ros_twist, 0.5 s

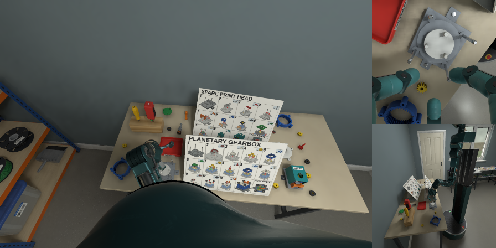R 412 56 129, -1 0 -100, -94 35 1, 43, tips 0 -29 153, 26 15 152, -26 15 153. Base. Camera 99 -17 873, 55 -13 -82, -23 -97 0

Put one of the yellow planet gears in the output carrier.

twist: {linear: {x: 0.022, y: 0.156, z: -0.067}, angular: {x: 0.01, y: -0.01, z: -0.24}}
gripper: {position: 0.028}
thumb: {thumb_x: 0.000, thumb_y: 0.006, thumb_z: -0.002}
index: {index_x: -0.006, index_y: -0.004, index_z: -0.002}
middle: {middle_x: 0.007, middle_y: -0.005, middle_z: -0.002}
cmd_vel: {linear: {x: 0.000, y: 0.000}, angular: {z: 0.000}}
